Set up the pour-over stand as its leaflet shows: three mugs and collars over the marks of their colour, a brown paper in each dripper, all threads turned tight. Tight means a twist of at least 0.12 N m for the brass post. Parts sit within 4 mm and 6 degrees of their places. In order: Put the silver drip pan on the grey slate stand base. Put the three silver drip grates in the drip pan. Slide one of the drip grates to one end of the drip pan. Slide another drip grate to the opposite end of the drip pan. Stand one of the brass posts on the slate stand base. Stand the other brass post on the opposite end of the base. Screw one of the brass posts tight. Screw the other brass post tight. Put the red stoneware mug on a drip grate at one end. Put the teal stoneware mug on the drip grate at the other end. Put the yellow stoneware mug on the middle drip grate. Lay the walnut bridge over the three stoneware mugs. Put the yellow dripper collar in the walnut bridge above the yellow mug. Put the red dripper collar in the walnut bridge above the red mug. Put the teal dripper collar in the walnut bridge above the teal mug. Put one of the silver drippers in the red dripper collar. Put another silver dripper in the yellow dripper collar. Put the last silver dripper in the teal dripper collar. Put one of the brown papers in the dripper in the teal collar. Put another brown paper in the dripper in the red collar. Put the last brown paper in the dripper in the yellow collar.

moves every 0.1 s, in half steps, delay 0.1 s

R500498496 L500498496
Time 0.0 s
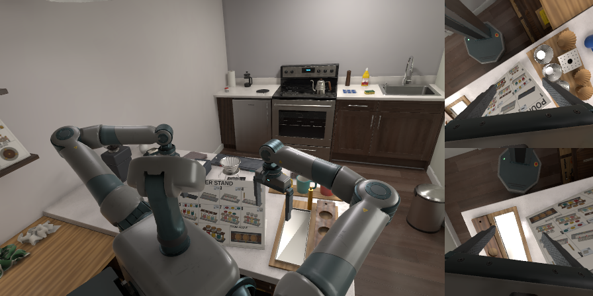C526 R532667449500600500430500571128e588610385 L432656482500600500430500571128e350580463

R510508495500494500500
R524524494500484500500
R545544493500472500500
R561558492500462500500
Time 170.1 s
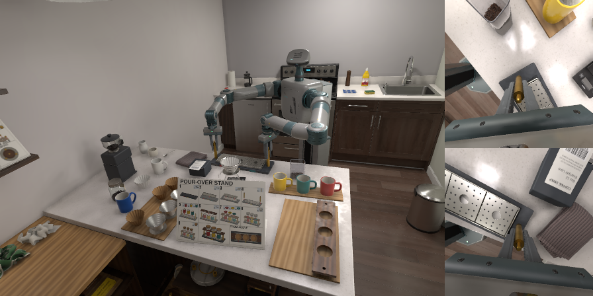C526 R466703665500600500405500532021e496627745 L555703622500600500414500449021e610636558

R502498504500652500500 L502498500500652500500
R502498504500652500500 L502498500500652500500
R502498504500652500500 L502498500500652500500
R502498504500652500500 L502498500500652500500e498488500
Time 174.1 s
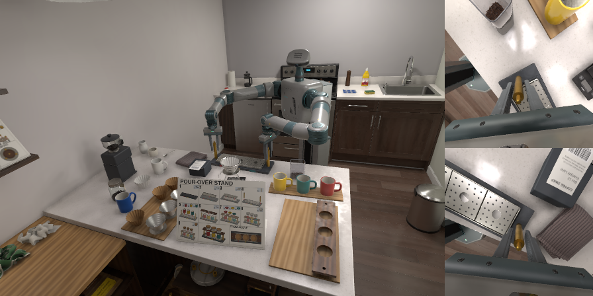C526 R466703665500600500402500478033e496628745 L555703621500600500453500412033e611636557

R502496502500348500500 L502498502500348500500
R502498502500348500500 L502498504500348500500
R502498504500348500500 L502498504500348500500e496506504
R502498504500348500500 L502498504500348500500
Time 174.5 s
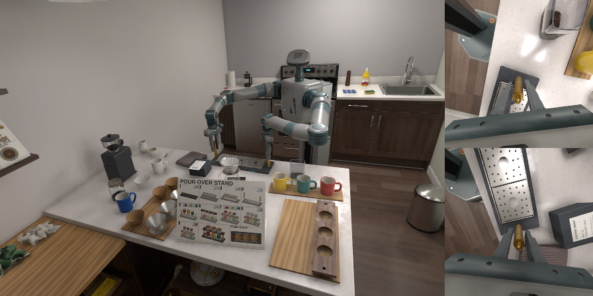C526 R466703665500600500450500413033e496629745 L555703621500600500533500406033e611638558

R502498504500348500500 L500498502500348500500
R502500502500348500500 L502498502500348500500
R502498502500348500500 L502498502500348500500
R502498502500348500500 L502498502500348498500e498510502
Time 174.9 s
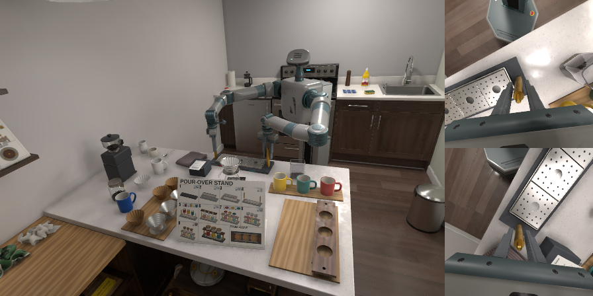C526 R466703665500600500520500402033e496629745 L555703621500600500587500451033e611639558

R502498502500348500500 L502498502500348498500
R502498504500358500500 L500498504500358500500
R502498504500398500500 L502498504500398500500
L502498504500442500500
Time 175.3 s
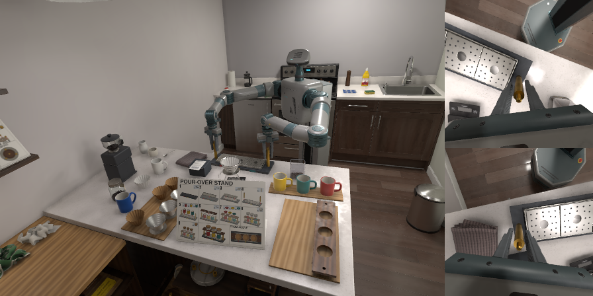C526 R466703665500600500583500444033e496629745 L555703621500600500597500525033e611641558

L502498502
R502498502500494500467 L502498502500494500467
hold
hold
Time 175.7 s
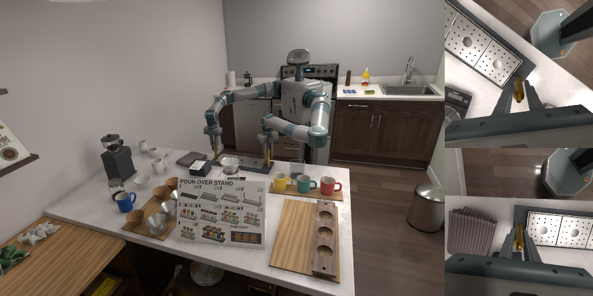C526 R466703665500600500588500452021e496629745 L555703621500600501594500535021e611641558

L500498502498500500500
R502498502500510500500 L500498502498510500500
R502498502500550500500 L500498502500550500500e496492500
R502498502500594500500 L502498502500594500500
R500498502500630500500 L502498502500630500500
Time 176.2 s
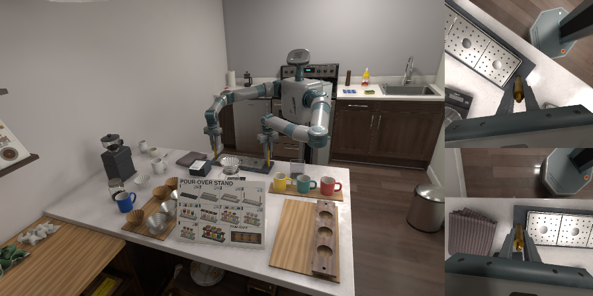C526 R466703665500600500576500435021e496629745 L555703621500600501599500515021e611640558

R500498502500644500500 L502498502500644500500
R500498504500650500500e501494492 L502498502500650500500
R500498504500652500500 L502498502500652500500e496490500
R500498504500652500500 L502498502500652500500
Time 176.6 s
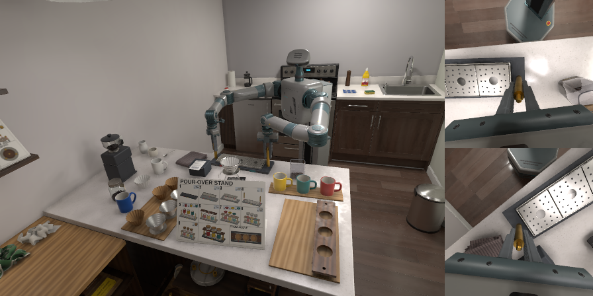C526 R466703665500600500507500400021e496628745 L555703621500600500580500440021e611639558

R500498504500652500500 L502498502500652500500
R500498504500652500500 L502498502500652500500
R500498504500652500500 L504498502500652500500e500492498
R502498504500652500500 L504498502500652500500
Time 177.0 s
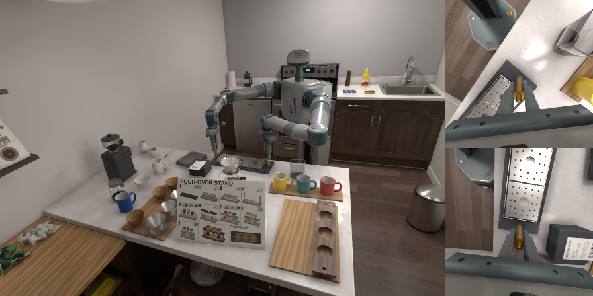C526 R466703665500600500439500421021e496627745 L555703621500600500520500402021e610638558

R502498504500652500500 L504498500500652500500
R502498504500654500500 L504498500500652500500
R502498504500654500500 L504498500502652500500e502490498
R502498504500652500500 L504498500502652500500
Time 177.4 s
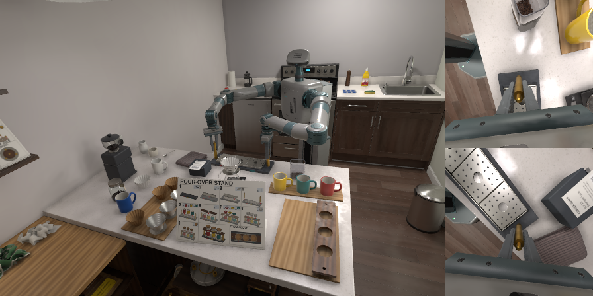C526 R466703665500600500400500502021e496627745 L555704622500600500433500425021e610637558

R502498504500652500500 L502498500502652500500
R502498504500652500500 L502498500502652500500
R502498504500652500500 L502498500502652500500
R502498504500652500500 L502498498502652500500e504492498
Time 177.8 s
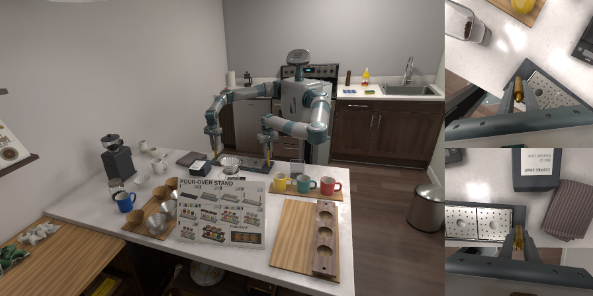C526 R466703665500600500434500575021e496627745 L555704622500600500400500499021e610635558

R502498504500652500500 L502498498502652500500
R502498502500652500500 L502498498500652500500
R502498502500652500500 L500498498500652500500
R502498502500652500500 L500498500500652500500
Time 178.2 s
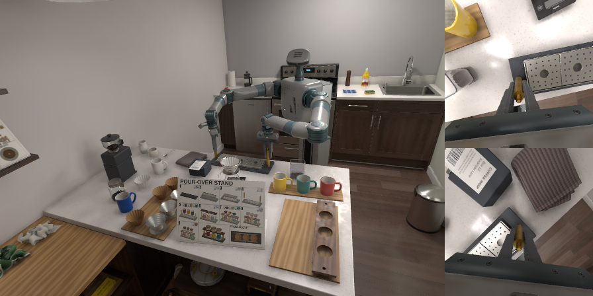C526 R466703665500600500500500600021e496626744 L555704622500600500424500565021e611634557

R502498502500654500500 L500498500500652500500e498492500
R502498502500654500500 L500498500500652500500
R502498502500652500500 L500498500500652500500
R502498502500652500500 L500498500500652500500
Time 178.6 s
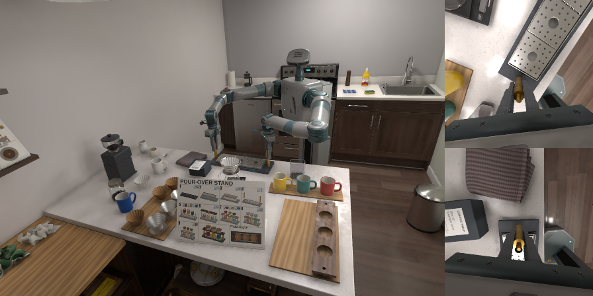C526 R466703665500600500574500567021e496626744 L555704622500600500497500600021e611633557

R502498502500642500500 L500498500500642500500
R502498502500602500500 L500498502500602500500
L500498502500558500500
R502498502500522500500
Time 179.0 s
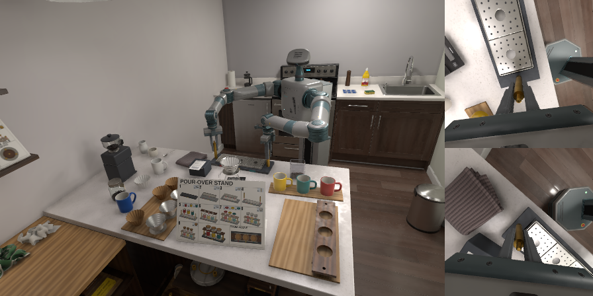C526 R466703665500600500600500504021e496626744 L555704621500600500562500578021e611633557

hold
hold
hold
R502498502500500500512 L500498502500500500512
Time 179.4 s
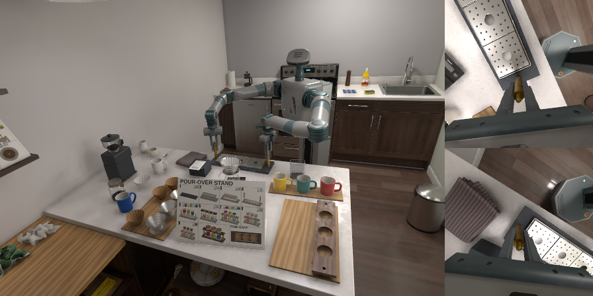C526 R466703665500600500600500498021e496626744 L555704621500600500567500574021e611633557

Le496496502
hold
hold
hold
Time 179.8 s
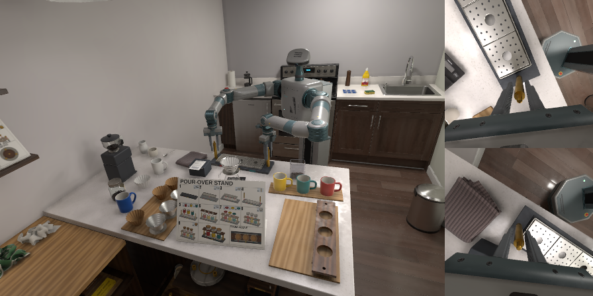C526 R466703665500600500600500498033e496626744 L555704621500600500567500574033e611632557

R502498504500474500500 L502498504500474500500
R502498504500432500500 L502498502500434500500
R500498504500394500500 L502498502500398500500
R500498504498370500500 L502498502500376500500e496502502
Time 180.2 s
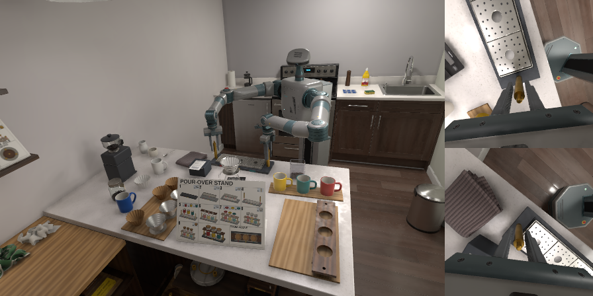C526 R466703665500600500594500534033e496626744 L555704621500600501538500593033e611633557

R502498504498362500500 L502498502500368500500
R502498504498358502500 L502498504498366498500
R502496502500358502500 L502496504500364498500
R502498502500358502500 L502496504500364500500
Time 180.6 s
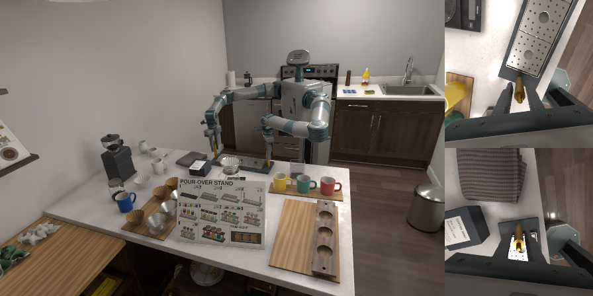C526 R466703665500600500544500590033e496627745 L555704621500600500466500594033e611633557

R502500502500358500500 L502498502500364500500
R502500502500358500500 L502500502498366500500
R502498502500358500500 L502498502500366500500e496502504
R502498502500358500500 L500498502500366500500
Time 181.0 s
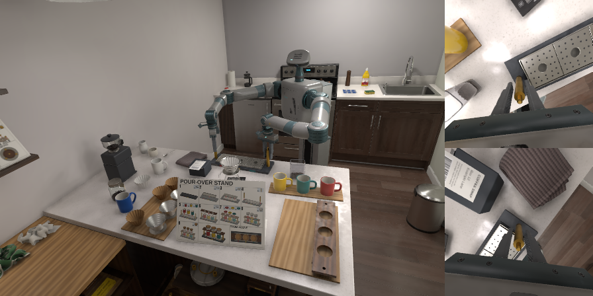C526 R466703665500600500469500595033e496628745 L555704621500600500412500547033e611635557

R502498504500358500500 L502498502500364500500
R502498504500358500500 L502498502500364498500
R502498502500358500500 L502498502500364498500
R502496502498358500500 L500498504500364500500
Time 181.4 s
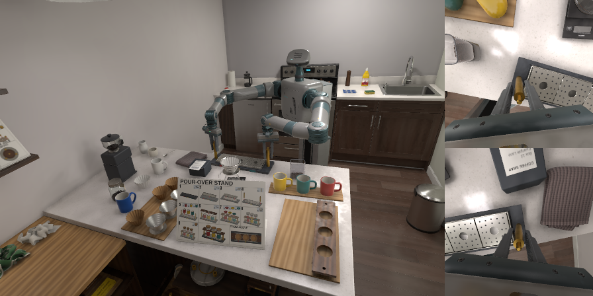C526 R466703665500600500411500546033e496628745 L555704621500600501403500475033e611635557

R502498502498358500500 L500498504498364500500
R502498504498358500500 L502498504498366500500e496506502
R502498504500358502500 L502498502500366500500
R502498502500358502500 L502498502500366500500
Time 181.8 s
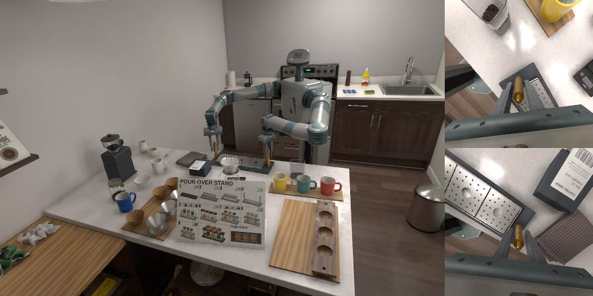C526 R466703665500600500402500481033e496628745 L555704621500600500437500422033e611637558

R502498502500358502500 L502498502500364500500
R502498502500358500500 L502498502500364500500e496504502
R500498502500358500500 L500498502500364500500
R500498504500358500500 L502498504500364500500
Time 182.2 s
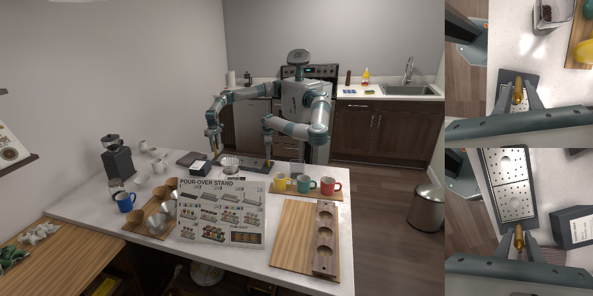C526 R466703665500600500443500418033e496629745 L555704621500600500506500400033e611637558

R502496502500358500500 L502496504500364500500
R502498502500358500500 L502498504500366500500
R502498502502384500500 L502498502500390500500
R502498504500426500500 L500498502500430500500
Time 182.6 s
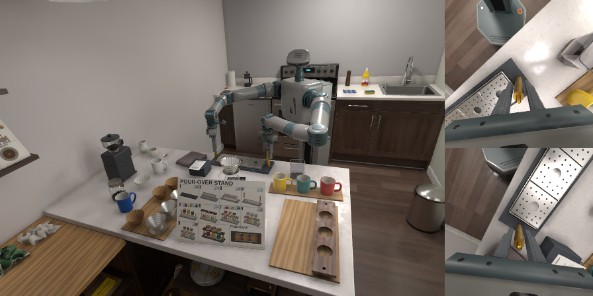C526 R466703665500600500521500402033e496629745 L555704621500600500574500433033e611639558

R502498504
R502498504500488500467 L502498502500490500467
hold
hold
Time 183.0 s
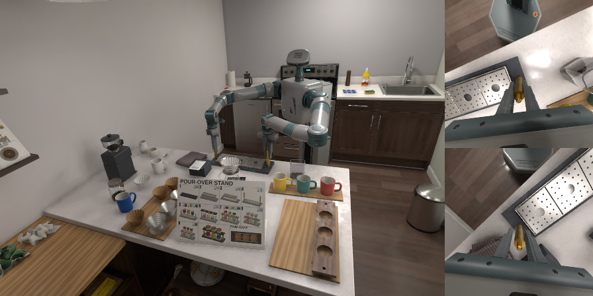C526 R466703665500600500530500405021e496629745 L555704621500600500580500440021e611639558

hold
R502498504500502502500
R502498504500528502500 L502498502500524500500
R502498504500570500500 L502498502500562500500e498492500
R502498504500608500500 L502498502500598500500
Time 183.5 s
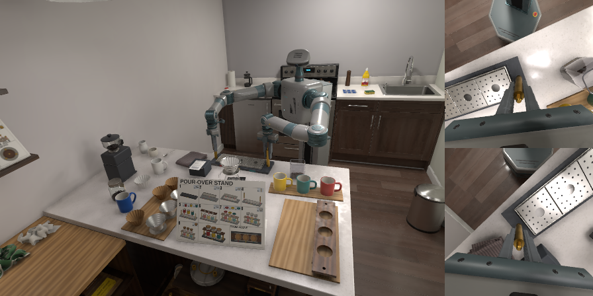C526 R466703665500600500518500402021e496629745 L555704621500600500573500432021e611639558

R502498504500630500500 L504498502500620500500
R502498502500638500500 L504498502500628500500
R502498502500640500500 L504498502500630500500
R502498502500640500500e502496494 L504498502500632500500
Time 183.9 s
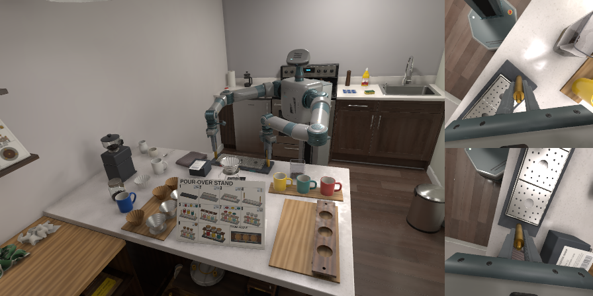C526 R466703665500600500457500410021e496629745 L555704621500600500524500403021e611638558

R502498502500640500500 L504498500500632500500
R502498502500642500500 L504498500500632500500
R502498502500642500500 L504498500500632500500e498492500
R502498502500642500500 L504498500500632500500
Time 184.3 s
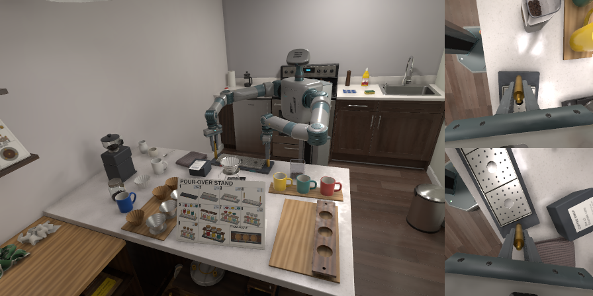C526 R466703665500600500407500465021e496628745 L555704622500600500455500411021e611637558

R502498502500642500500 L504498500500632500500
R502498502500642500500 L502498500500630500500
R502498502500642500500 L502498500500630500500e498492500
R500498502500642500500 L502498498500630500500
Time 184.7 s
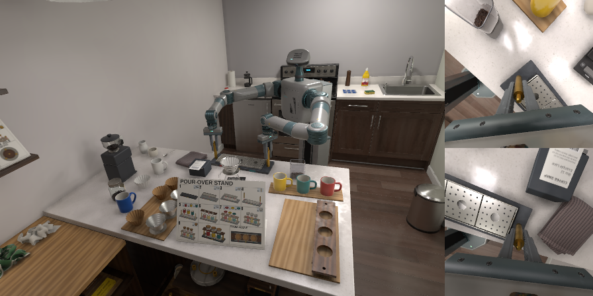C526 R466703665500600500413500548021e496628745 L555704622500600500405500470021e611636558

R500498502500642500500 L502498498500632500500
R500498502500632500500 L502498498500624500500
R500498502500616500500 L502498498500612500500
R500498502500596500500 L502498498500594500500
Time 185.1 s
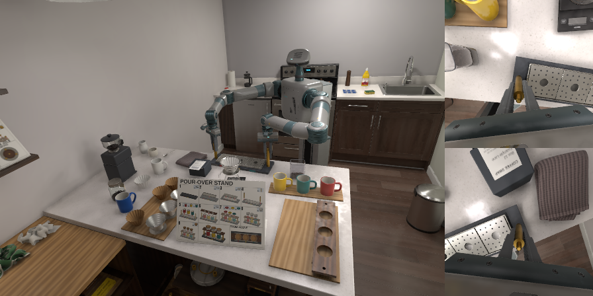C526 R466703665500600500460500592021e496628745 L555704622500600500405500530021e611635558

R500498502500574500500 L500498498500574500500e498492500
R500498502500556500500e502496496 L500498498500556500500
R500498502500542500500 L500498500500542500500
R500498502500528500500 L500498500500530500500
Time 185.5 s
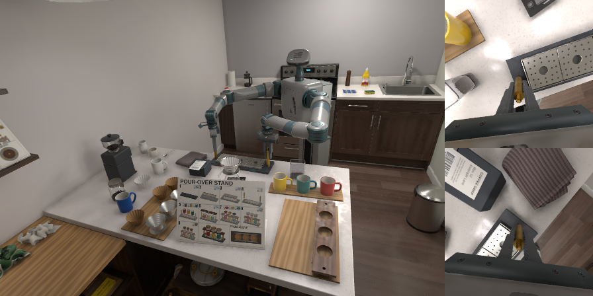C526 R466703665500600500502500600021e496628744 L555704622500600500425500566021e610634557

hold
R502498504500508500500
hold
hold
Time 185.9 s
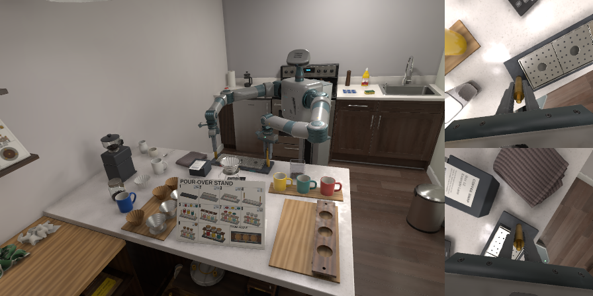C526 R466703665500600500508500600021e496627745 L555704622500600500430500571021e610634557

hold
R502498502500502500523 L502498500500502500523
hold
R502498502
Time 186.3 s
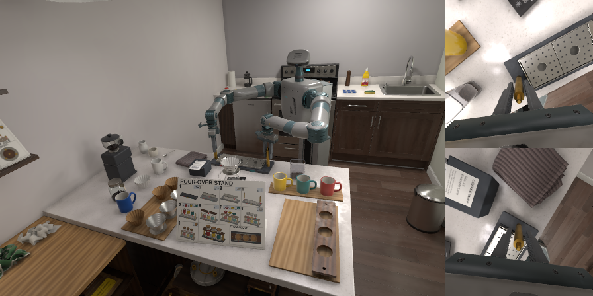C526 R466703665500600500509500600044e496627745 L555704621500600500430500572044e611634557

hold
R502490502 L502490504
R502462504 L500462504
R502426502 L500426504
R502390502 L500388502
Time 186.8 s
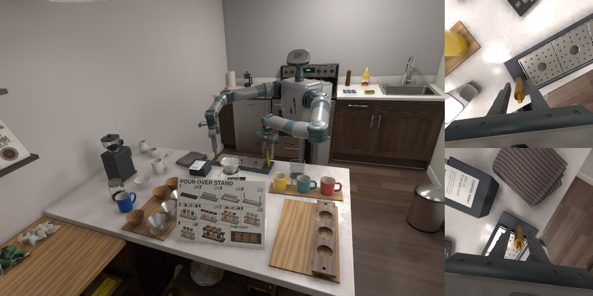C526 R466701665500600500509500600044e496625745 L555701621500600500430500572044e611632557

R503368510 L506368498500498500503
R509372539 L519370483500490500500e522428494
R517388573 L539392463500480500506
R523410606 L560436438500466498500
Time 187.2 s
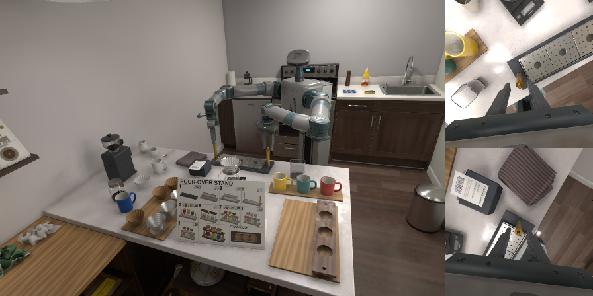C526 R467680669500600500509500600044e496614750 L557680619499600500428499569053e614621556

R528430626 L578478417500456498506
R531452640 L589510404500450498500
R532472647 L593524398500448498506
R534496651 L595528396498446500500
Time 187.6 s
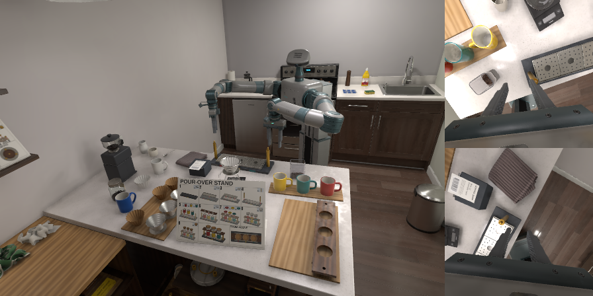C526 R471671689499600500509501600044e495609771 L570679605500600501413499549065e635622551

R532516649 L595528396498446500506
R531532640 L595528396498446500500
R528538624 L595528396498446498506
R522534596 L595528396498446498500
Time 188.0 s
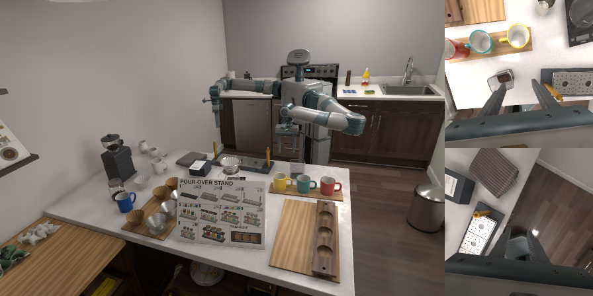C526 R476674711499600500509501600044e498612793 L584684588500600501402499521077e661625552

R516524565 L595528396498446498506
R509514539 L595528394498446500500
R506508522 L595528394498446500506
L595528394498446500500
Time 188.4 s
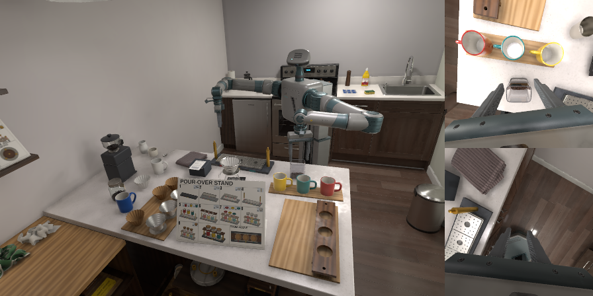C526 R478677719500600500509500600044e500615801 L597688573500600501400500495089e683626557

L595528396498446500505
L595528396498446500500e587500540
Re498494494 L593526400498448500504e574504539
L584524409498454500500
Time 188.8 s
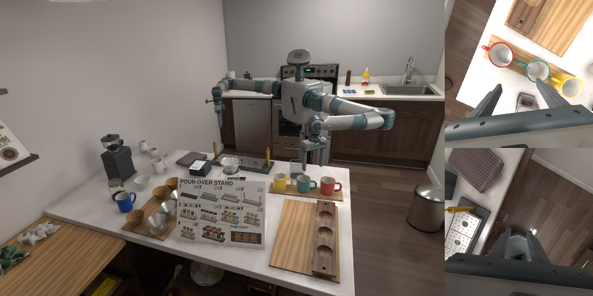C526 R478678719500600500509500600044e500615802 L612693556500600501406500466098e698625564

R500498502 L569520425498462500500
L550514447498472500500
L532508466498482500500
L517502483500490500500
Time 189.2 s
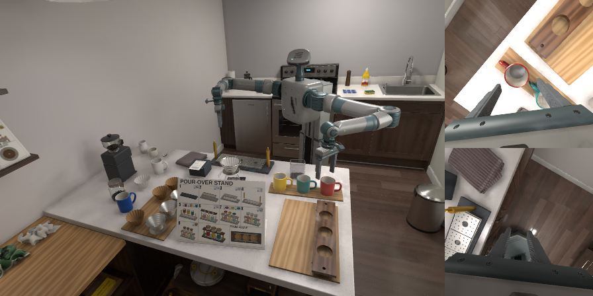C526 R478678719500600500509500600044e500614802 L622696544500600500415500448098e705625567

L511500491500494500500
L508498495
hold
L504498498498498500500
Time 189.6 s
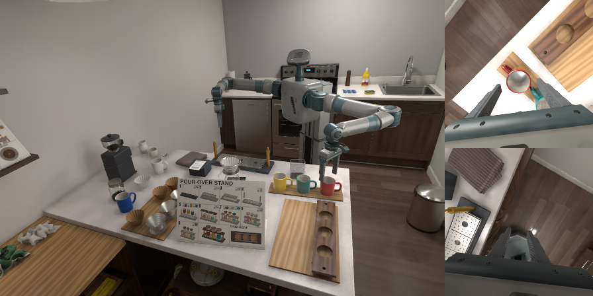C526 R478678719500600500509500600044e500614802 L624697542500600501417500445098e705625568

hold
L502498502
hold
hold
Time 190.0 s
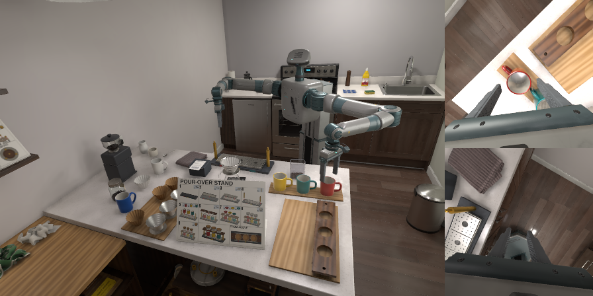C526 R478678719500600500509500600044e500614802 L624697542500600500417500444098e706625568

L500524504
L498548504500502500500
L498560504
L500554504
L500536504500500500500
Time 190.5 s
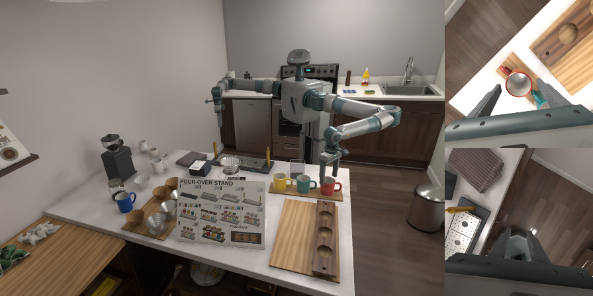C526 R478678719500600500509500600044e500614802 L624705542500600500417500445098e704625567

L502522502
L502510502
hold
hold
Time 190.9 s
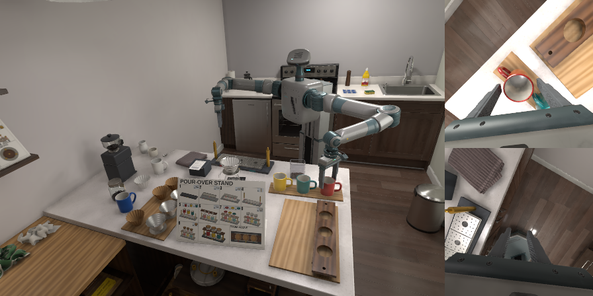C526 R478678719500600500509500600044e500614802 L624708542500600500417500445098e704625567

hold
L502498502500500500460
L502498502500500500460
L502498502500500500460
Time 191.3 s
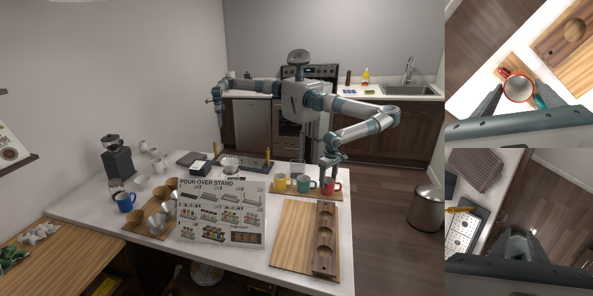C526 R478678719500600500509500600044e500614802 L624708542500600500417500445075e704625567

L500498502500500500490
L500480502500500500490
L500448502500500500490e502506500
L500408504e504506504
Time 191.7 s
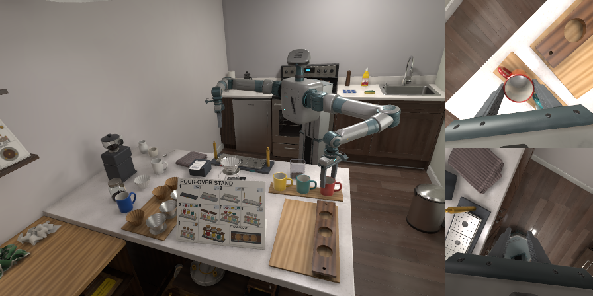C526 R478678719500600500509500600044e500614802 L624706542500600500417500445075e704625567

L498374506e498506502
L485360517500506500500
L464362534500514500500
L438386554500524500500
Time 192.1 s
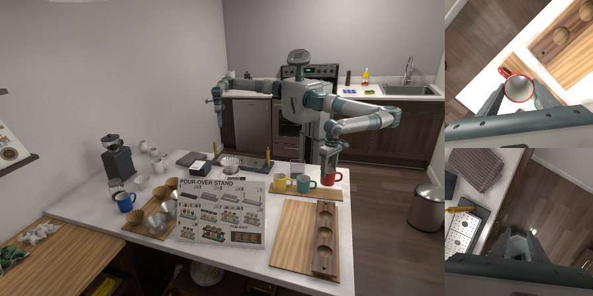C526 R478678720500600500509500600044e500614802 L622686544500600500416500446075e704626567

L413416574500532500500
L396446589500538500500
L385468596500542500500
L383482600500542500500
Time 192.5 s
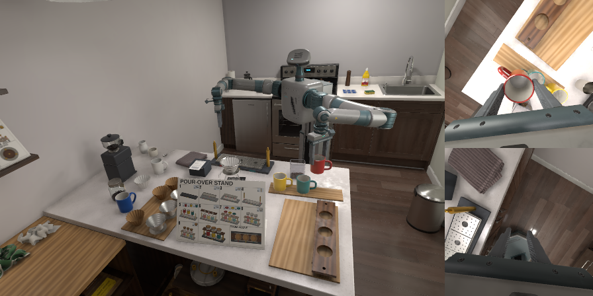C526 R478678719500600500509500600044e500614802 L607676556500600500407500463075e690625560

L383488600500542500500
L383492602500542500500
L383492602502544500500e352492466
L381494602502544500500e345490473
